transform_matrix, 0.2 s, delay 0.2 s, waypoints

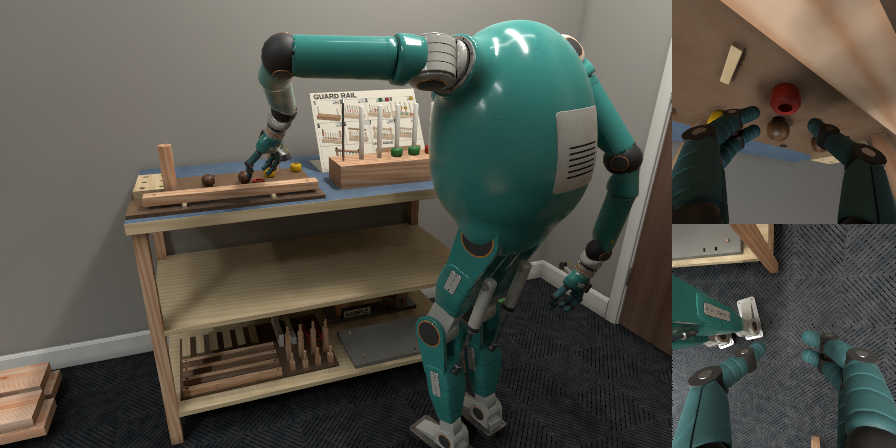R -99 -324 413, 30 13 -94, -24 -95 -21, 39, tips 0 -29 145, 12 28 147, -12 28 147. L 554 404 868, 53 12 -84, -23 97 0, 52, tips 0 35 145, 12 -34 147, -12 -34 146. Base. Camera -697 1055 1237, 74 -56 -37, -61 -79 -1
right matrix: 0.921 -0.244 0.302 -0.099 -0.294 -0.947 0.130 -0.324 0.254 -0.209 -0.944 0.413; gripper: 0.039; thumb: 0.000 -0.029 0.145; index: 0.012 0.028 0.147; middle: -0.012 0.028 0.147
left matrix: -0.818 -0.230 0.528 0.554 -0.195 0.973 0.121 0.404 -0.542 -0.004 -0.841 0.868; gripper: 0.052; thumb: 0.000 0.035 0.145; index: 0.012 -0.034 0.147; middle: -0.012 -0.034 0.146
base: 0.000 0.000 0.000

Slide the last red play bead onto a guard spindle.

right matrix: 0.920 -0.245 0.305 -0.099 -0.295 -0.947 0.130 -0.324 0.257 -0.209 -0.944 0.413; index: 0.012 0.028 0.146; middle: -0.012 0.028 0.146
left matrix: -0.820 -0.229 0.524 0.554 -0.190 0.973 0.129 0.404 -0.540 0.006 -0.842 0.836; gripper: 0.053; thumb: 0.000 0.036 0.145; index: 0.012 -0.035 0.146; middle: -0.012 -0.035 0.146
base: 0.000 -0.001 0.001
